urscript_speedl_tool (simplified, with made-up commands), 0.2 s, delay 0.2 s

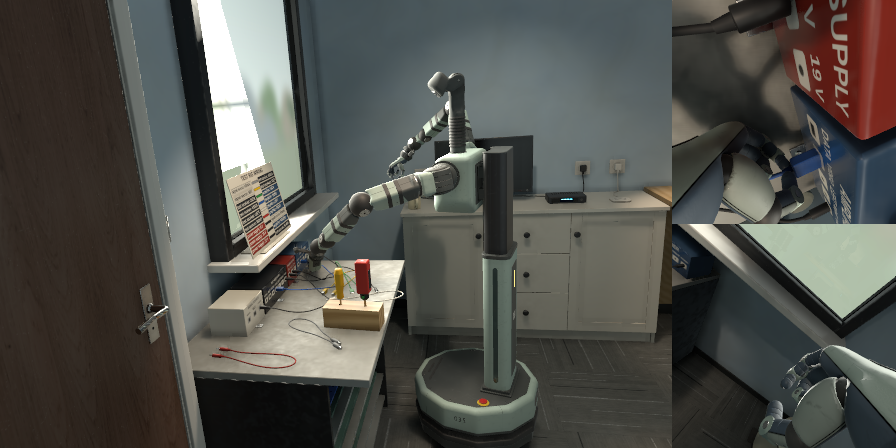R 273 440 2519, -5 98 -17, -95 0 32, 9, tips 14 24 91, 15 55 92, 5 36 62, -8 34 55. L -181 693 2065, -33 6 94, -8 -100 3, 0, tips 14 -31 89, 16 -46 91, 6 -37 55, -8 -35 49. Base. Camera 739, -2 25 97, 100 8 0

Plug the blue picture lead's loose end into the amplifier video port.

right: speedl(in_tool([0.000, 0.000, 0.000, 0.00, 0.00, 0.00]), a=5)
right: rq_move(227)
right: set_thumb([0.000, 0.000, 0.000])
right: set_index([0.000, 0.000, 0.000])
right: set_middle([0.000, 0.000, 0.000])
right: set_ring([0.000, 0.000, 0.000])
left: speedl(in_tool([0.000, 0.000, 0.000, 0.00, 0.00, 0.00]), a=5)
left: rq_move(205)
left: set_thumb([0.001, -0.004, -0.005])
left: set_index([0.000, 0.000, 0.000])
left: set_middle([0.000, 0.000, 0.000])
left: set_ring([0.000, -0.003, 0.012])
set_base([0.000, 0.000, 0.00])
